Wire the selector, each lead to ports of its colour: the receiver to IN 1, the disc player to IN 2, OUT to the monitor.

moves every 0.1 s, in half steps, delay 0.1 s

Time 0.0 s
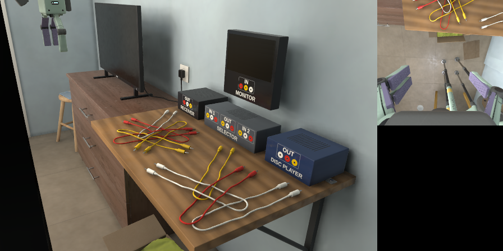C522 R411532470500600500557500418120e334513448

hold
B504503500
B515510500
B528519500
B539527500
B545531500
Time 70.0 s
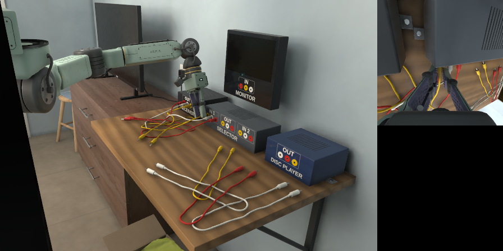C522 R516597524521592467549461422014e419549512

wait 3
R500500500
hold
hold
R496486505
R492468506e494478501
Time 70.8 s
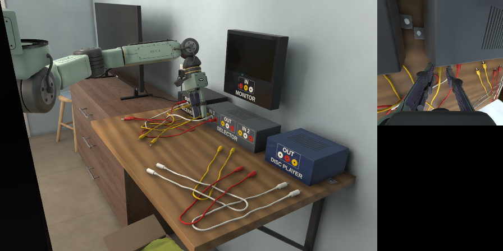C522 R516597524521592467549461422028e418549512

R494444496503498501500e498462501
R501432479505498504500e499456498
R519448445507496505500e510462497
R534474417510496506500e518466495
R543494399510496506500e526476494
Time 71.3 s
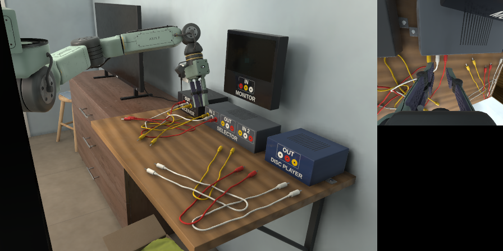C522 R517584517520594472552465422028e418540512

R543496399510496506500e538474492
R542500398508494507500e548474489
R544500397509494509500
R543502399511494508500
R542500398510496506500e567476477
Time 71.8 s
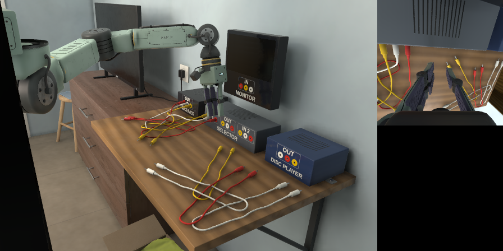C522 R529584491514597481558477422028e428534509

R541500400508496507500e569474472
R542498398508496507500e577476465
R544500397508496507500e580478459
R544500397511494508500e581478452
R543500399511494508500e585484446
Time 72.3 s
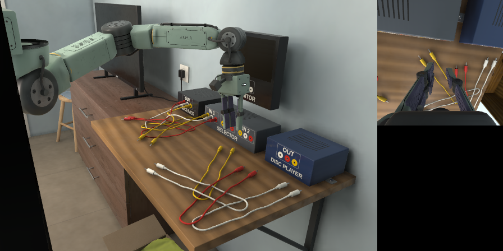C522 R540584464508599490562488423028e447527501

R541502400508496507500e582484440
R542508402508496507500
R537514414508496507500
R525522443506496504500
R510526472504498503500
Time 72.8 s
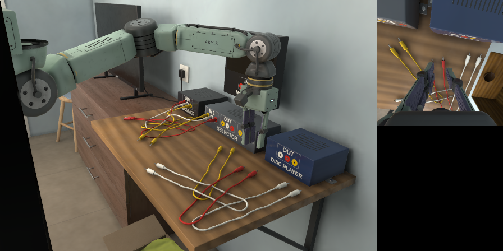C522 R550586439501600499566499425028e469525485

R502518495
hold
hold
R500500500
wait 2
R495514496500498500500
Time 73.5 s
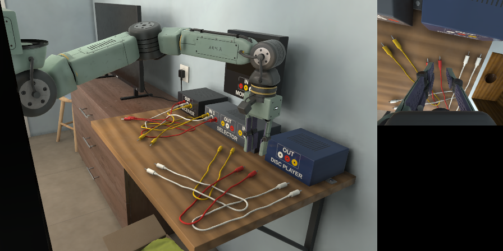C522 R551589438500600500566500425028e472526482

R490530489500496500500e499504503
R483556484500492500500e500512504
R482572482500492500500
R486568487500494500500
R495550494
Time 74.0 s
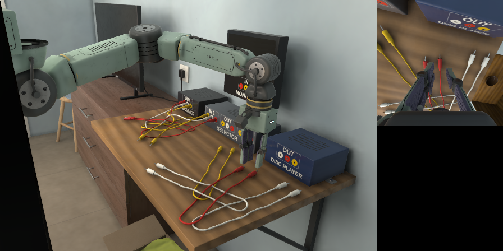C522 R548599435500600500570500428028e472529483

R497528499
R499514498
R500506500
hold
hold
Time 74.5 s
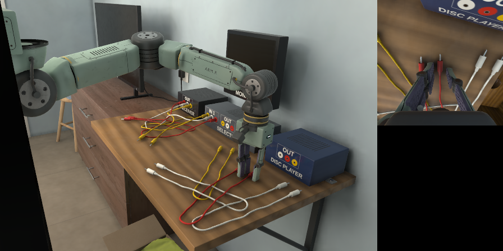C522 R547607434500600500571500429028e473534484

hold
hold
R500498500500500500472
hold
hold
hold
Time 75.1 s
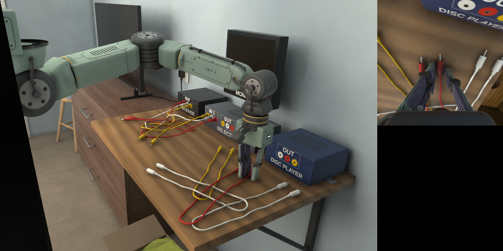C522 R547607434500600500571500429018e473533484

hold
hold
hold
hold
R500498500
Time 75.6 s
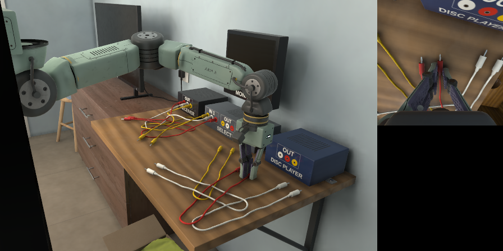C522 R547607434500600500571500429011e473533484

R500494500
R500478500500502500500
R500454500500506500500e496474497
R508430498502514499500e496464493
R520416499502520499500e506460481
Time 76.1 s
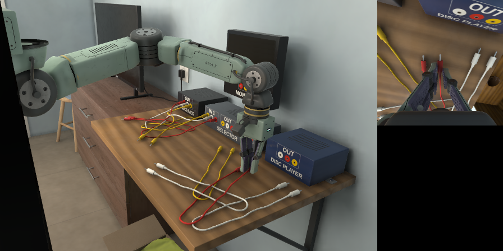C522 R547600434500600500568500427011e472531484

R541436497500522500500
R569482499500524500500
R572522501502520499500
R552542505502512499500
R526536507
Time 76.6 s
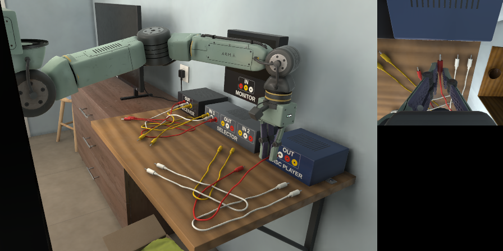C522 R561593434500600501554500416011e479529475

R511524508
R504512503
hold
hold
hold
hold
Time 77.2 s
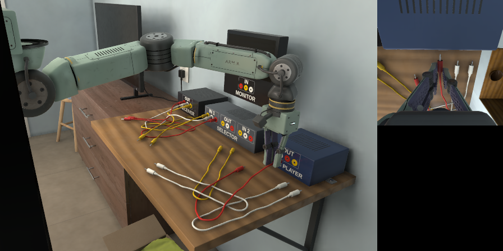C522 R563597435501600501553500415011e481533474

hold
R506500504
R510500506
R513500507
R510500506
R511500508
R511500508
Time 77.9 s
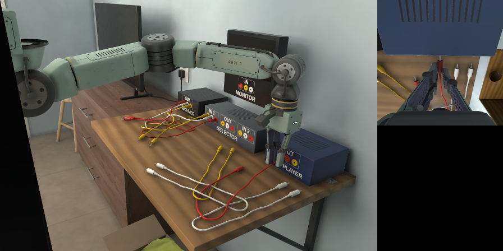C522 R565597436501600501553500415011e482534473

R513500507e503494492
R516500510501500497500
R519500511
R519500511503500496500
R520500512
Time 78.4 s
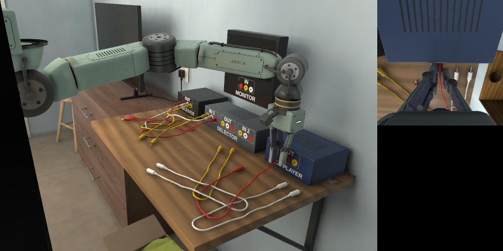C522 R567597438500600500553500415011e483533471

R521500514
R520500512
hold
hold
hold
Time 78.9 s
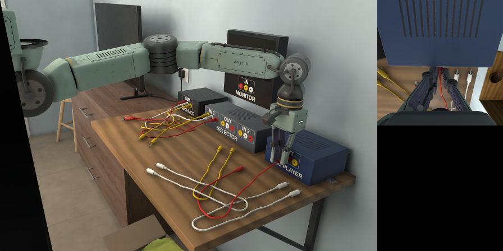C522 R569597438500600501553501415011e484534469

R513500507498500496500
R510498506497500499500
R513498507498500501500
R513500507498498501500
R513500507501496497500
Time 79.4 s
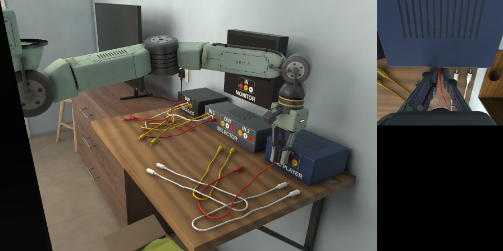C522 R569597439497600499553500415011e485535469

R513502507504494491500
R513502507508498485500
R511502508508502485500
R512502510507506487500
R512502510504510491500
